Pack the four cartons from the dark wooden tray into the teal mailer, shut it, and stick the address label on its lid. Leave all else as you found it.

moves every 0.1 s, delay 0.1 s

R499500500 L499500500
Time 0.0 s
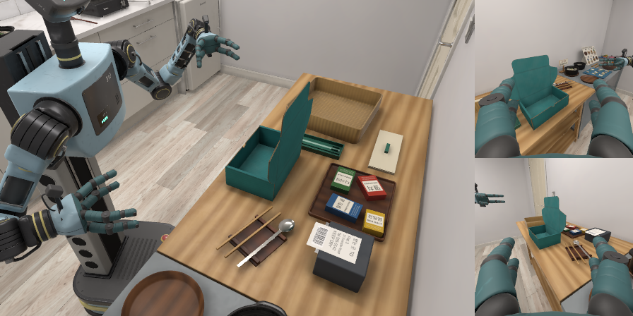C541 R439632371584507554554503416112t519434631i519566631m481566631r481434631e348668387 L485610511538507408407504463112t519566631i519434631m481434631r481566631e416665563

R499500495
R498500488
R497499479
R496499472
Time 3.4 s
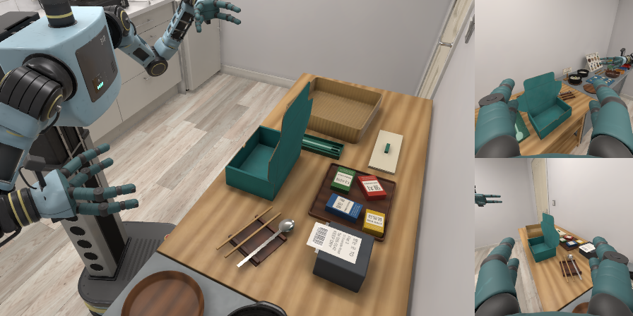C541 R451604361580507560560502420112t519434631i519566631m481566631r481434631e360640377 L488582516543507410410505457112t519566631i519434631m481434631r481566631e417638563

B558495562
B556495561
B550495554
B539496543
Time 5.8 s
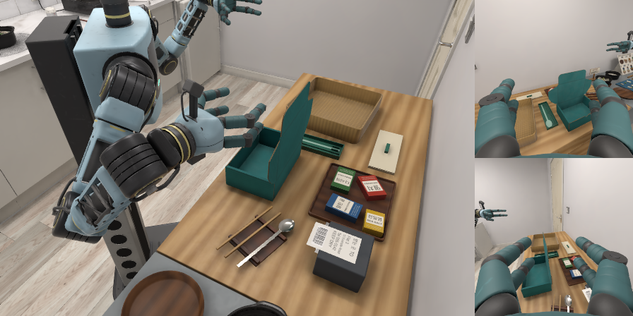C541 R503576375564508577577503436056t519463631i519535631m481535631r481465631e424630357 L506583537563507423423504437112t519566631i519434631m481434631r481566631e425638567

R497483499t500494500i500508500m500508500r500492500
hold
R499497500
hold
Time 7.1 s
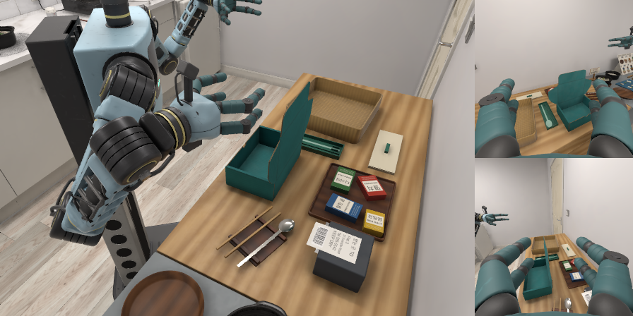C541 R502571374564507577577503436066t519459631i519541631m481541631r481460631e426627353 L506583537563507423423504437112t519566631i519434631m481434631r481566631e425638567

R500498501500500499500
R503495501501500497500
R508491501502501493500
R515486502503501488500
R521481502504502484500
R526475503505503480500
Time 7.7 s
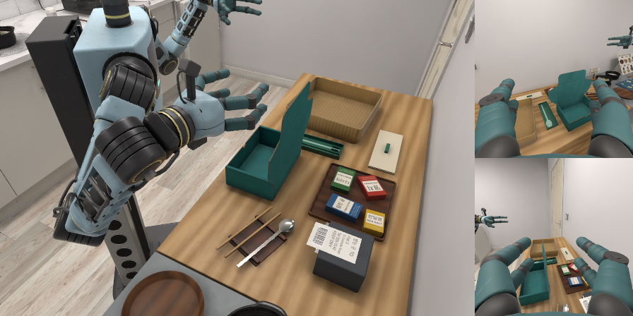C541 R505568374564502576577499436066t519459631i519541631m481541631r481460631e427627353 L506583537563507423423504437112t519566631i519434631m481434631r481566631e425638567

R529468503506504476500
R533462504507506472500
R537458504505510469500
R544458506500516467500e540504501
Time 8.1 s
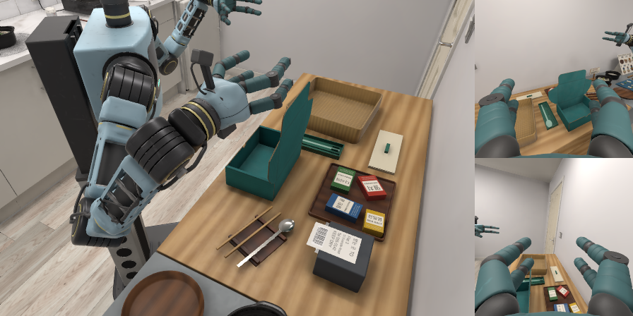C541 R515558376565480574572484433066t519459631i519541631m481541631r481459631e436629352 L506583537563507423423504437112t519566631i519434631m481434631r481566631e425638567

R550464510489524465500e542500501
R553475514476532465500e539496500
R552485516465538467500e533493498
R547491516456541468500e527490497
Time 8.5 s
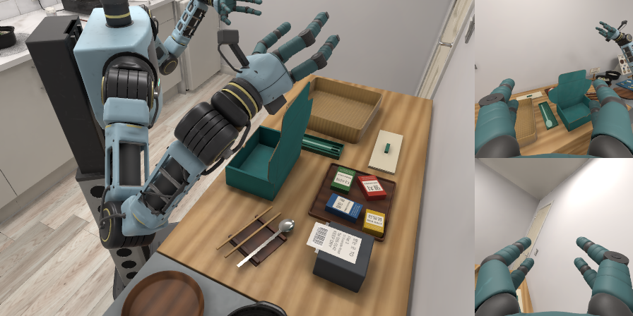C541 R531545378568460562544454423066t519459631i519541631m481541631r481459631e450629352 L506583537563507423423504437112t519566631i519434631m481434631r481566631e425638567

R541490517450543467500e525487496
R536487518445544465500e524485496
R529481521441545462500e523483495
R521476525437546458500e522481495
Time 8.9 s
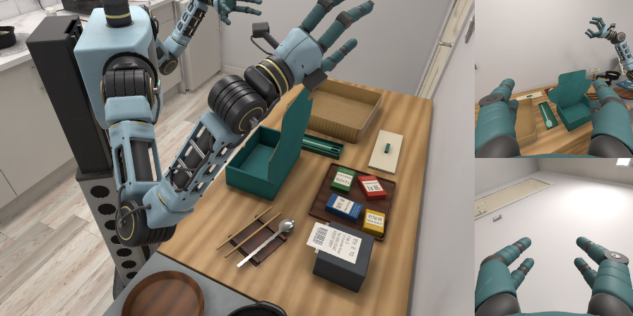C541 R547542383579461547485413453066t519459631i519541631m481541631r481459631e459625351 L506583537563507423423504437112t519566631i519434631m481434631r481566631e425638567

R512471530434547454500e521481496
R502471536433547450500e518483497
R491476542435545446500
R478487551438540441500
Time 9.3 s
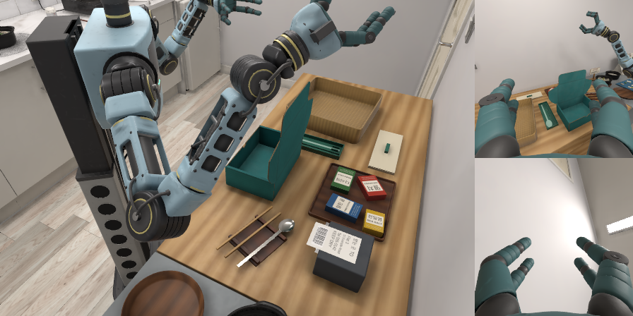C541 R553533392579450537438431538066t519459631i519541631m481541631r481459631e466619349 L506583537563507423423504437112t519566631i519434631m481434631r481566631e425638567

R465501562440532435500
R457509570441524429500e507499502
R458506565443517426500
R466501549446513426500
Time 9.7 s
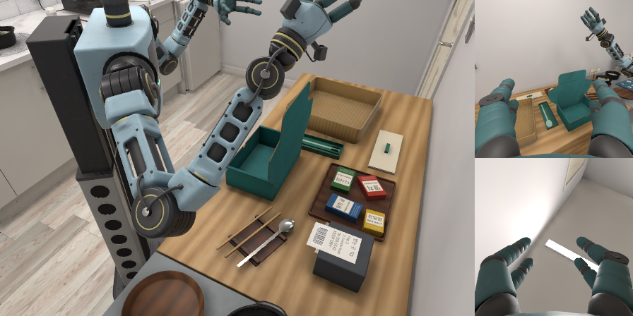C541 R544530411551431551449523583066t519459631i519541631m481541631r481459631e468618350 L506583537563507423423504437112t519566631i519434631m481434631r481566631e425638567

R476501527449511429500e525453493
R484508507451509433500e519447491
R489517492452508439500e510448490
R493527489455506447500e507454493
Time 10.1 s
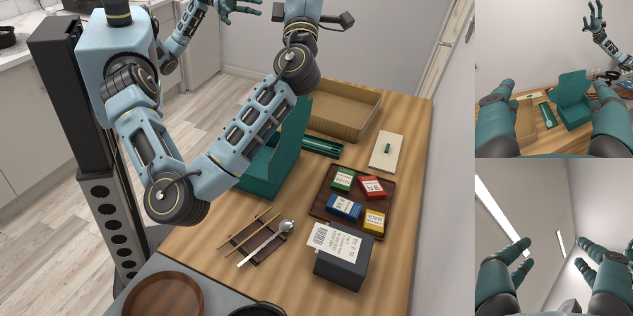C541 R533531425507449586510586550066t519459631i519541631m481541631r481459631e476606349 L506583537563507423423504437112t519566631i519434631m481434631r481566631e425638567

R496536497458503456500e508464498
R499542507460500464500e512471503
R502545512461499470500e513475505
R505544509461498473500e512476505
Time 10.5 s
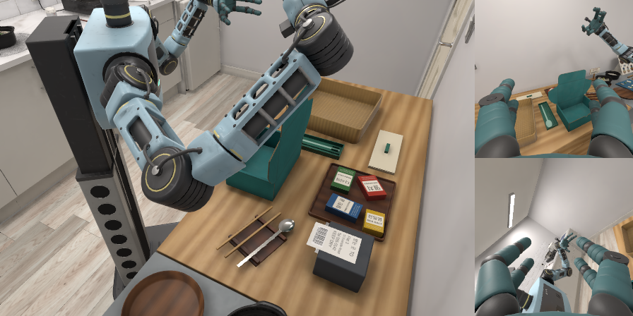C541 R532543424495496600561579506066t519459631i519541631m481541631r481459631e479593347 L506583537563507423423504437112t519566631i519434631m481434631r481566631e425638567

R507541502462498476500e509475505 Le499499500
R509536493463499478500e507476505
R510532486465500481500e505477505
R511527480467500483500e503478504
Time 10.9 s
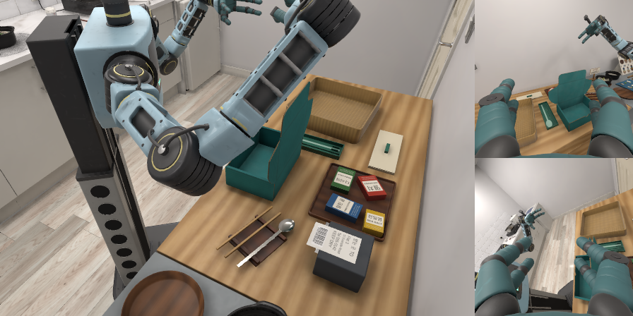C541 R535559426499540592581554478066t519459631i519541631m481541631r481459631e482585349 L506583537563507423423504437112t519566631i519434631m481434631r481566631e424638566

R511522476469500485500e501480503
R510517473471501487500e499480502
R508512471473502490500e499483502
R506509471476502492500e498484502
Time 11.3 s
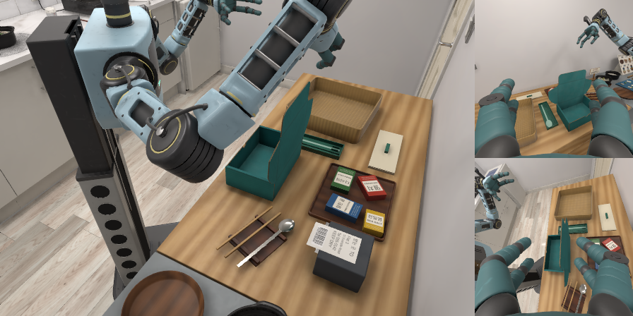C541 R539568418509569572589527463066t519459631i519541631m481541631r481459631e482578349 L506583537563507423423504437112t519566631i519434631m481434631r481566631e424638567

R505506472479502493500e499486502
R504504475482502495500e497488501
R503502478485502496500e498490501
R501500482488502497500e498492501
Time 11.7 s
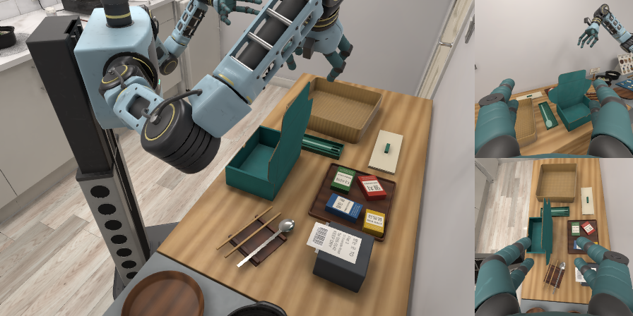C541 R542571408517584552590508456066t519459631i519541631m481541631r481459631e481574350 L506583537563507423423504437112t519566631i519434631m481434631r481566631e425638567

R501500487491502498500e499494501
R500500491
R499499496497500499500
hold
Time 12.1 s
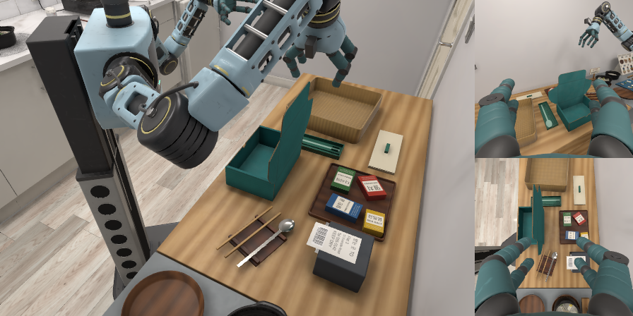C541 R543572402520589541589501454066t519459631i519541631m481541631r481459631e480571350 L506583537563507423423504437112t519566631i519434631m481434631r481566631e425638567

hold
hold
hold
R503509504
R509520508
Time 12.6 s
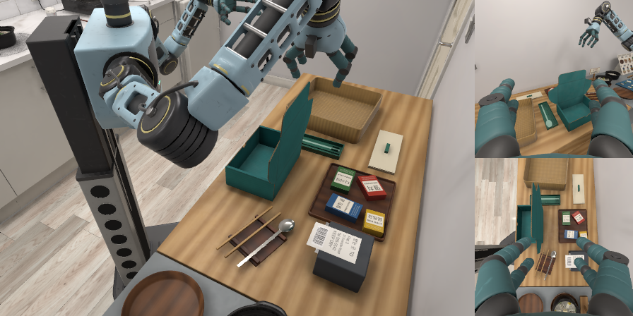C541 R543572402521589540589500454066t519459631i519541631m481541631r481459631e480571350 L506583537563507423423504437112t519566631i519434631m481434631r481566631e425638567

R516535513
R521546517
R524553520
R526556521
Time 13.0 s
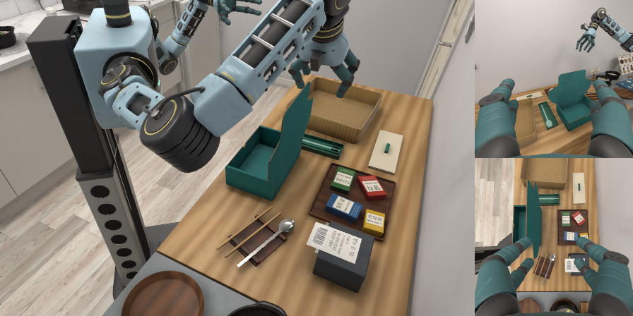C541 R547581406521589540589500454066t519459631i519541631m481541631r481459631e481574350 L506583537563507423423504437112t519566631i519434631m481434631r481566631e425638567

R526557522
R527558522e513509508
R527558522
R527558522
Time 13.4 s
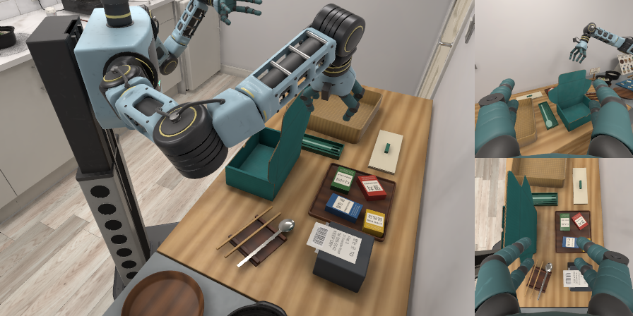C541 R556600413520589540589500454066t519459631i519541631m481541631r481459631e485578352 L506583537563507423423504437112t519566631i519434631m481434631r481566631e425638567

R526557522
R526556522
R525555521
R525554520
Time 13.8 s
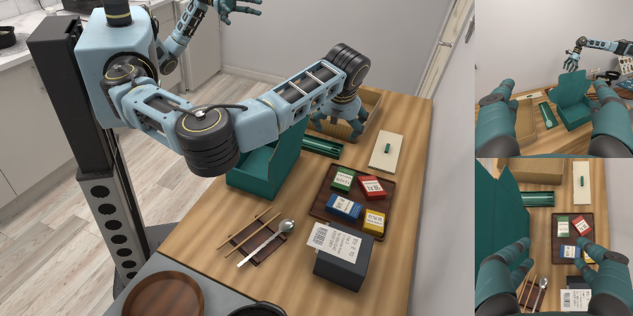C541 R566619420520589540589501454066t519459631i519541631m481541631r481459631e491581357 L506583537563507423423504437112t519566631i519434631m481434631r481566631e424638567

R524552520
R524551519500501499500
R523550519e521514528
R522548519
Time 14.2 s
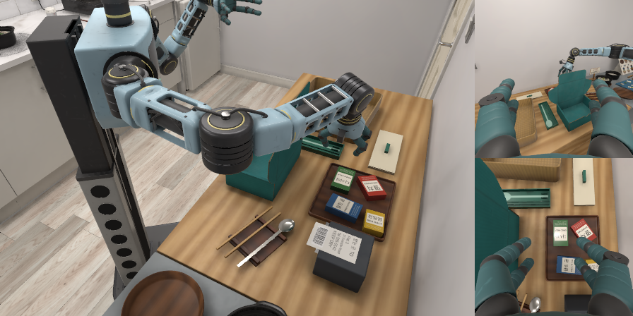C541 R574637427520589540589501454066t519459631i519541631m481541631r481459631e498587364 L506583537563507423423504437112t519566631i519434631m481434631r481566631e424638567

R522546518
R521544517
R517537514
R513529511
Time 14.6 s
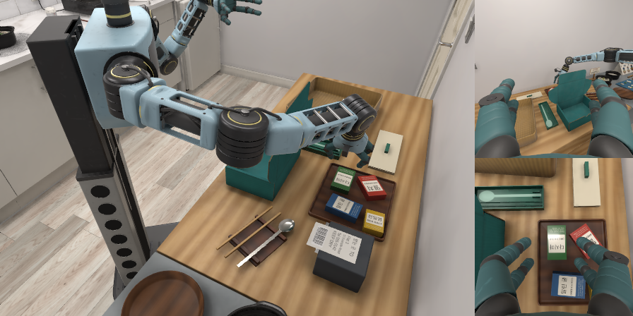C541 R582653433520589540589501454066t519459631i519541631m481541631r481459631e504592374 L506583537563507423423504437112t519566631i519434631m481434631r481566631e424638567

R507517506
hold
R500501501
hold
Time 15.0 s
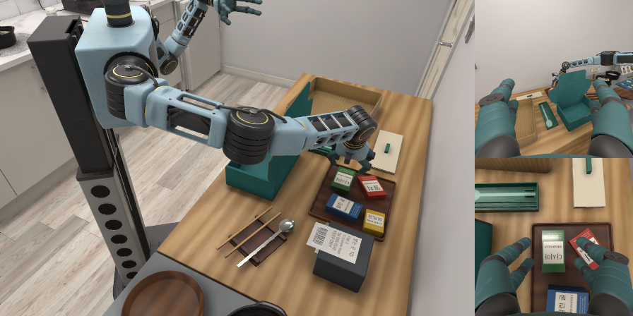C541 R586661436521589540589500454066t519459631i519541631m481541631r481459631e507596380 L506583537563507423423504437112t519566631i519434631m481434631r481566631e424638567

hold
hold
R500509502
R500518504
R501529507
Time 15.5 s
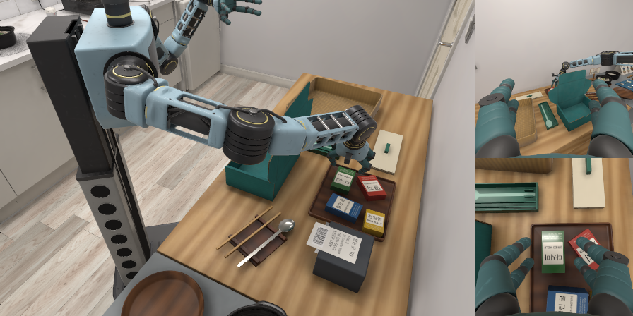C541 R586661436521589540589500454066t519459631i519541631m481541631r481459631e507596381 L506583537563507423423504437112t519566631i519434631m481434631r481566631e424638567

R501532508
R501531507
R500524505
R500514503
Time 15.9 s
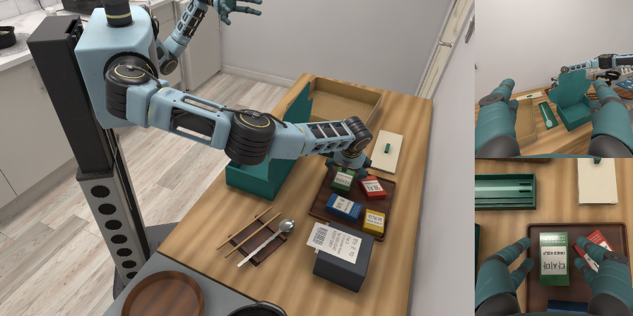C541 R587672439521589540589500454066t519459631i519541631m481541631r481459631e508601386 L506583537563507423423504437112t519566631i519434631m481434631r481566631e424638567

hold
hold
hold
hold
hold
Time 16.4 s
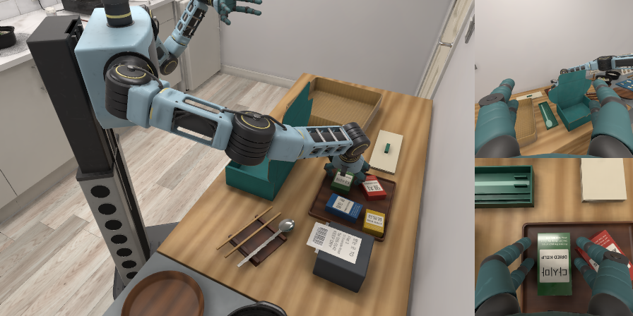C541 R587675440521589540589500454066t519459631i519541631m481541631r481459631e508603388 L506583537563507423423504437112t519566631i519434631m481434631r481566631e424638567

hold
R499498499
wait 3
R498501499t500505500i500495500m500495500r500505500
hold
R498502500t500505500i500495500m500495500r500505500
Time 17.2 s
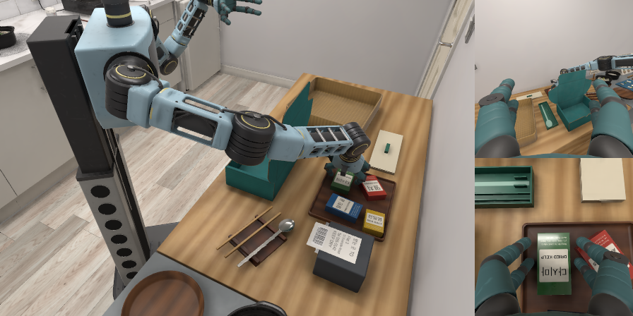C541 R587675440521589540589500454065t519460631i519540631m481540631r481460631e508603388 L506583537563507423423504437112t519566631i519434631m481434631r481566631e424638567

Rt500505500i500495500m500495500r500505500
R499500500t500501500i500499500m500499500r500501500
Rt500504500i500494500m500494500r500506500
Rt500507499i500489498m500489498r500511498
